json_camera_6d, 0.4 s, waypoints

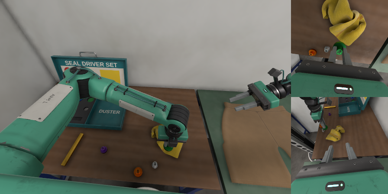R 391 30 546, -82 39 42, 0 -74 68, 40. L 106 212 568, 1 68 73, 100 5 -6, 19. Base. Head 5 47. Camera 682, 0 -68 -74
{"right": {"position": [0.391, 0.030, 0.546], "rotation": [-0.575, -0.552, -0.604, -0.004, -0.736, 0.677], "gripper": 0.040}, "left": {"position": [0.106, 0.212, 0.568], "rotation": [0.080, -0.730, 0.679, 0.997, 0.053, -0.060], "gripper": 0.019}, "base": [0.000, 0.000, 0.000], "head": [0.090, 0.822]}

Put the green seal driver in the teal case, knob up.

{"right": {"position": [0.391, 0.031, 0.545], "rotation": [-0.575, -0.552, -0.604, -0.004, -0.736, 0.677], "gripper": 0.040}, "left": {"position": [-0.014, 0.154, 0.632], "rotation": [0.080, -0.730, 0.679, 0.997, 0.056, -0.057], "gripper": 0.000}, "base": [0.000, 0.000, 0.000], "head": [0.091, 0.823]}
